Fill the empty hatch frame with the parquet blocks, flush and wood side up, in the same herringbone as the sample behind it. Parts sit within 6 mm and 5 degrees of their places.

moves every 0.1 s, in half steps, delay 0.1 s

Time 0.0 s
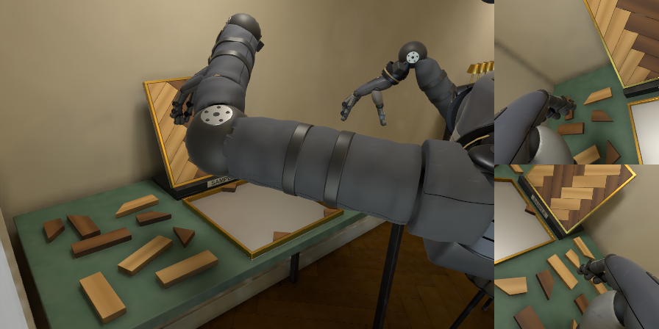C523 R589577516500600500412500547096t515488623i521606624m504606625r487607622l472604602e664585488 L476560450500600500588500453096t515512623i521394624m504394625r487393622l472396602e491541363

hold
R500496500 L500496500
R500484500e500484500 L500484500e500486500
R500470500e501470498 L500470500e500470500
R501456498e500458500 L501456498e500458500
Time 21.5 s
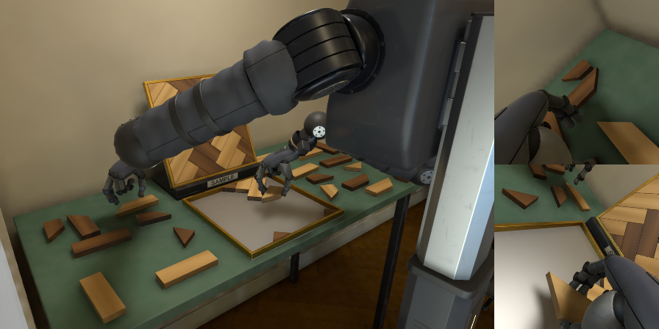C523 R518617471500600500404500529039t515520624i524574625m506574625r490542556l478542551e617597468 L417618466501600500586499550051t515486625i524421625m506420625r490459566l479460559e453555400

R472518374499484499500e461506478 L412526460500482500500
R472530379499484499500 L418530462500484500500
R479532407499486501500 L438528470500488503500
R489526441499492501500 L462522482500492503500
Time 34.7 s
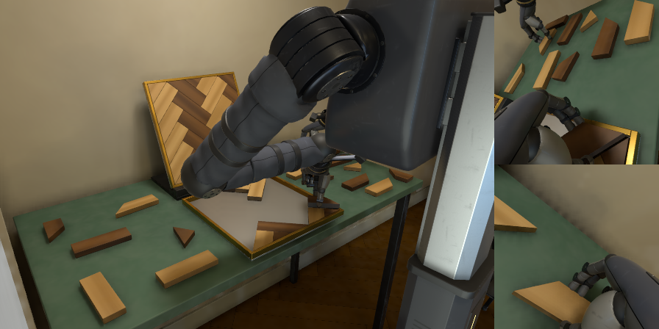C523 R564630588500600500440500580040t514518625i524573626m507573626r490540566l478540559e637565517 L552626479500600500486500401039t515481624i524426625m506427625r490457556l478458551e478577414

Rt502514497i499496499m500496498r500500497l501500497 L503500500t500496500i500502500m500502500
R501500499t501515498i499494499m500494499 L500502500t500501500i500499500m500499500
R500496500t501515498i499492499m499492499r500500497l501500498 L500502500t500502500i500498500m500498500
R500490500m499492498r500500497l501501498 L500500500t500503500i500497500m500497500
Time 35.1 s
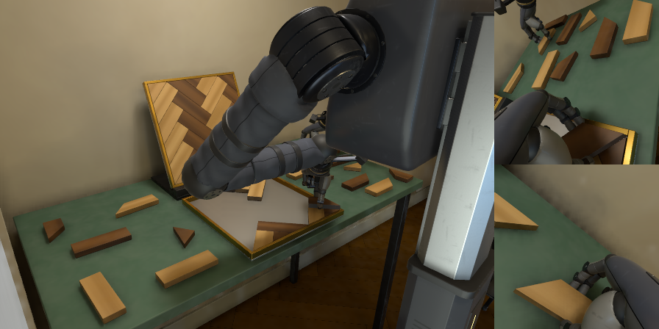C523 R564631588500600500440500580040t515519624i524574626m507574625r490540563l479540557e637565517 L553627479500600500486500401041t515482624i524426626m507426625r490457556l478458551e479578414

R500476500l500500498 L500492500t500503500i500496500m500496500
R500464497r500500497l500500498 L497484497r500502502l500501502
R494458483 L484472494500492500500m500498500r500501504l501502503
R483456462t501515497r500501497l500501498 L463464487499482501500i500499500r500503504l501502506
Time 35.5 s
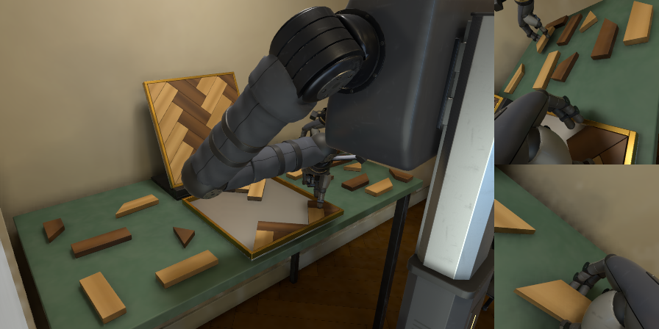C523 R564627588500600500440500580039t515519625i524573626m506573625r490540560l479540554e638563517 L553625479500600500486500401049t515485624i524422626m507421625r490457556l478459552e478577414

R469456430 L428462475500466500500r500501505e466490463
R456460400 L397466462500452500500r500500504l500500503e455490440
R449476385m500493498r500501499l500501498 L382480454500446500500r500500504l500500502e456492424
R448490382 L383494450500444500500r500500502l500500502e463494417
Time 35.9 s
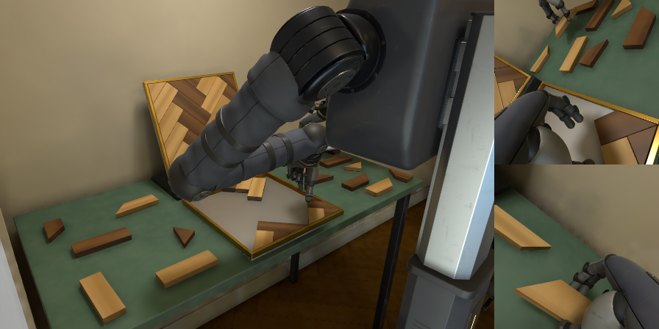C523 R558618574500600500440500580039t515519624i524573626m506573625r490541557l478541552e643562516 L539618474500600500509500400050t515486624i524421626m507421625r490459562l479461557e472576406

R448500382 L385500448499444501500r500500502e468490416
R449502385r500501499 L386500447499444501500r500500502e473486418
R449502385 L387502445499444501500e475482417
R450500383 L389502441500444500500e478478420
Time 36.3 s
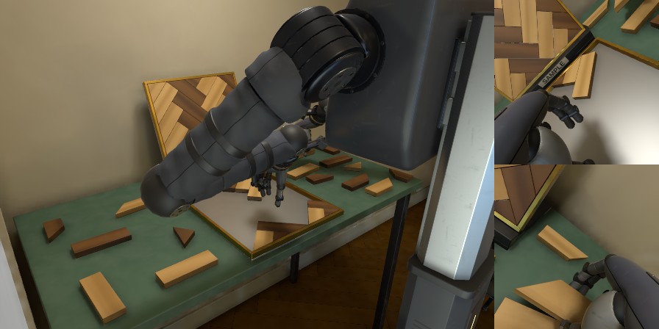C523 R547617549500600500441500580039t515519624i524573626m506573625r490542556l478542551e640570511 L514617464500600500548500412050t515486624i524421626m507421625r490459565l478461559e464573388

R450498383 L391500435500444500500e480474422
R450500383 L393500434499444501500e481470426
R449500385500496500500 L395500431499444501500e486466430
R449500385500488500500 L397500429499444501500e487462431
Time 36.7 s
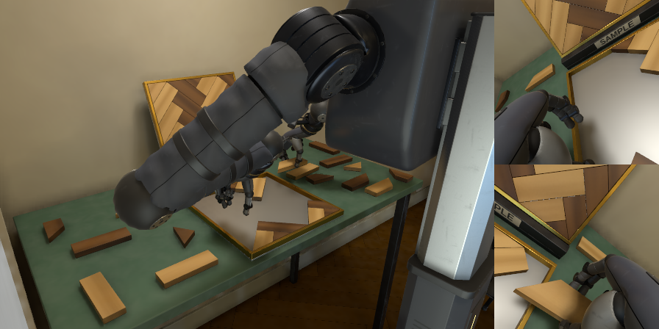C523 R537617528500600500441500580039t515519624i524573626m506573625r490542556l478542551e631580503 L493617452501600500576500436050t515486624i524421626m507421625r490460566l478461559e460568371

R449500385499476499500 L399502426499444501500e489460433
R450500383499466499500 L402500423500446500500e492454438
R449500385500462500500 L405500420500446500500e493452439
R451500384499462501500 L406500419499444501500e495452444
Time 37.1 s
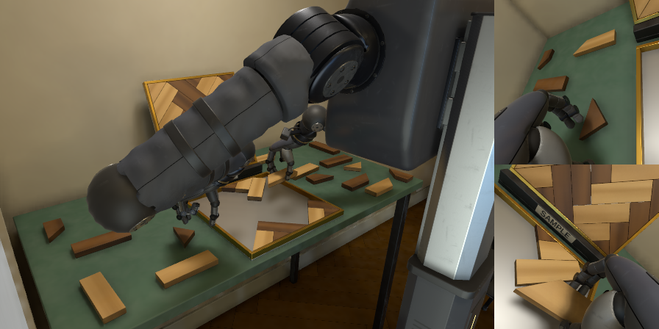C523 R525617500500600500429500570039t515519624i524573626m506573625r490542556l478542551e620588497 L469617434501600500597499477050t515486624i524421626m507421625r490460566l478461559e457559356

R451500384499462501500 L410500414499444501500e498450449
R449500385499462499500 L410500412500444500500e498446452
R449500385499462499500 L413508409500444500500
R450502383499462501500t500515497r499501500 L416514409499446501500
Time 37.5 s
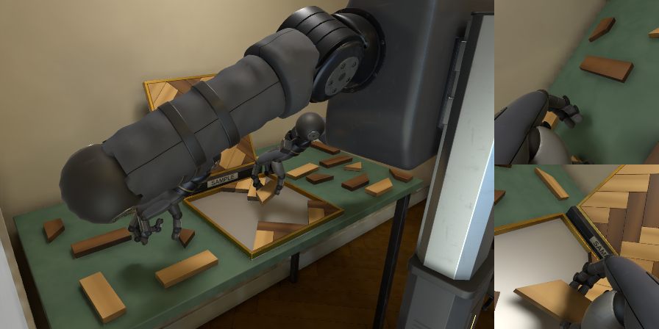C523 R515617478500600500414500551039t515519624i524573626m506573625r490542556l478542551e608592491 L451617419500600500599500513050t515486624i524421626m507421625r490460566l478461559e456547345

R451514384499462501500 L418526406499446501500
R453528392500462500500 L424534408500446500500
R464532418500472500500 L445534430500460500500
R477526449499482501500 L467528456500476500500
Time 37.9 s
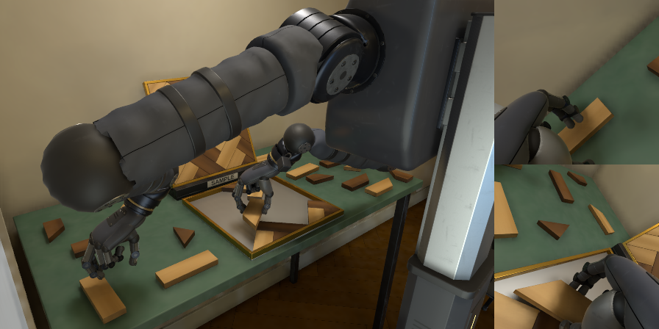C523 R503620451501600500402500521039t514519624i524573626m506573625r489543556l478542551e595594483 L431622397500600500583500555050t515486624i524421626m507421625r490460566l478461559e457540338

R491516478 L485514481499488501500
R500504494
hold
hold
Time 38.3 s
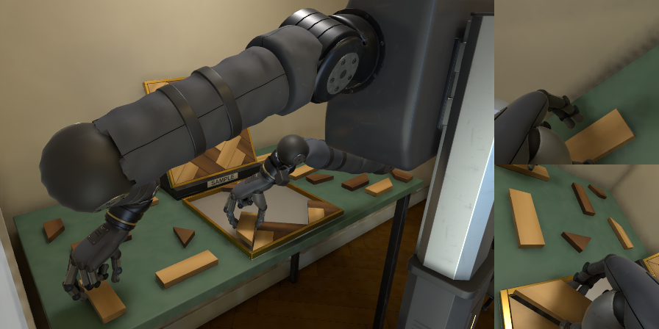C523 R500624444500600500401500513039t514519624i524573626m506573625r489543556l478542551e592594480 L426626391500600500576500565050t515486624i524421626m507421625r490460566l478461559e458540337

R500506500 L504508498500502500500
R500512500 L504514498t500496500i500504500m500505500
R500514500 L504522498t500488500i500512500m500512500
R500512500e499498504 L501526501t500495500i500506500m500505500
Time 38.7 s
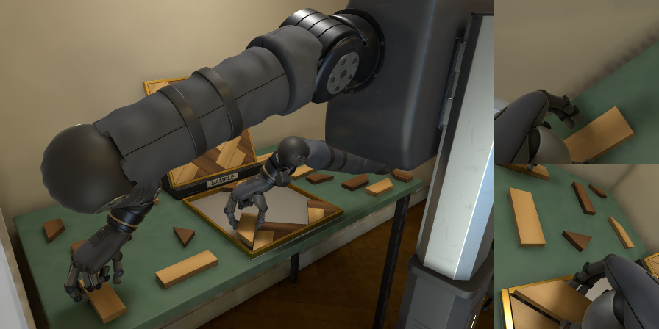C523 R500625444500600500401500513039t514519624i524573626m506573625r489543556l478542551e593595480 L427628390500600500577500564048t515485624i524422626m507422625r490460566l478461559e458540337

R501506499 L501520501t501495499i499502499m500502499r500500499
R500502497t500511498i500495499m500495499 L503514500500502497500t502493499i499501499m499502499r500500497l501500498
R499502499t500504500i500498500m500498500 Lt501490498i499504499
Rt500499500i500501500m500501500 L500500500500500500500t501490499m500505499r500500497l501500497
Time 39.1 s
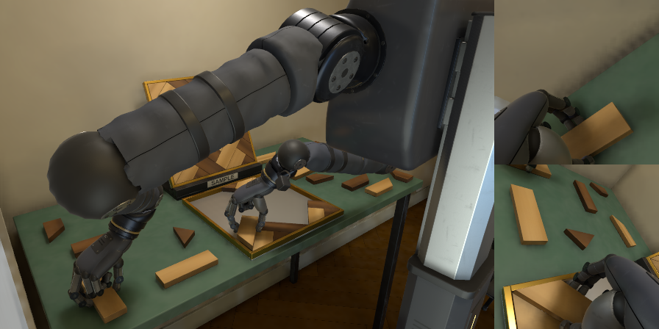C523 R500627443500600500401500513039t514519624i524573626m506573625r489543556l478542551e593594480 L427631390500600500577500564041t515481624i524426625m507426625r490460565l479461559e458543338

R500500500t500498500i500502500m500502500 L500494500t500489498i500505499r500500497
Rt500497500i500504500m500503500 L500488500t500488498i500506499m500506498r500500497l500500498
R500492500t500496500i500504500m500504500 L500476500t500487498m500507498r500500497l500500498
R501486501t501497500i500504500m500504500r500498503l500498504 L500464503500502500500t501485497i499507499m499508498r500500497l500499498
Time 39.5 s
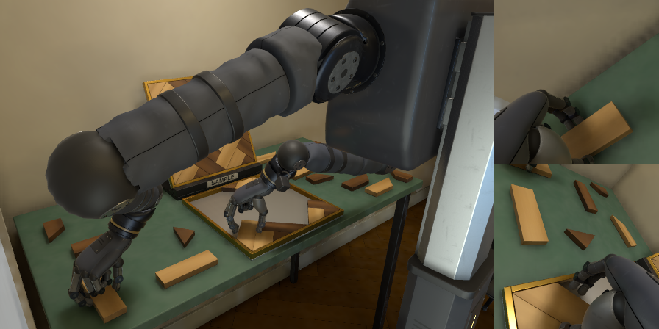C523 R500627443500600500401500513044t514516625i524576626m506576626r489543556l478542551e593594480 L427630390500600500577500564040t515481624i524426625m507426625r490460561l479460556e458542338

R509480508r501497504l500499503 L503458511500510500500
R518476513r500500505l501498505 L511456524500520500500r500499498l500499498
R525476520r500500504l501499503 L522458547500540500500
R532476527r500500502 L531462567500558500500
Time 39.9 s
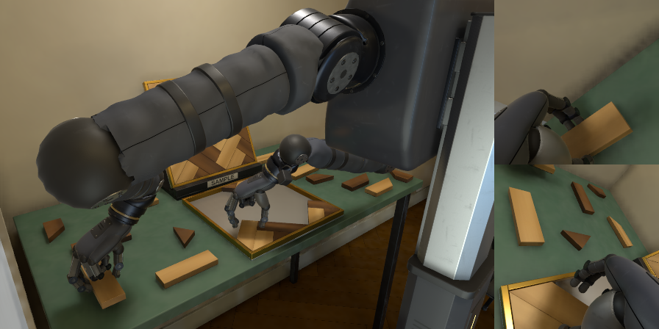C523 R501624444500600500401500513051t515514625i524580626m506580626r490540559l478540554e594594482 L428623392500600500580500560039t515480624i524426625m506426625r490460559l479460554e458538336

R544478538r500500502l500500502 L536476576500568500500m500508498r499499498l500499498
R553480546r500500502 L537490578500570500500
R559486549r500500502 L541500576500568500500e493506510
R560492550r500500502l501500502 L543500575500568500500r500498499e493508513
